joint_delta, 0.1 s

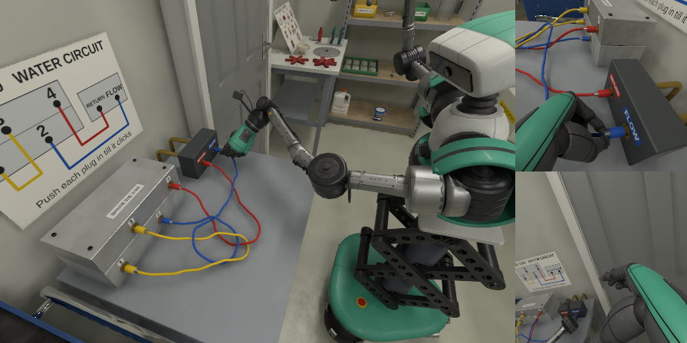R joints 96 64 -18 103 -82 84 -112, 446 -248 470, 24 82 -52, 97 -16 18, 96, tips 15 -12 123, 21 106 124, 4 106 125, -13 107 122, -28 104 102. L joints 86 7 -67 55 18 -99 151, 736 123 43, 68 -2 -74, 13 -98 15, 0, tips 13 -41 124, 16 -55 126, 7 -45 62, -10 -43 56, -22 -42 51. Torso joints 189. Base. Camera 325 718 603, 31 -66 -68, -91 -41 -1

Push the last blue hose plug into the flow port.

R499501501501501500500500 L501502501504499498500500t502510499i500494498m500502506r500501505l501502505 B500500500
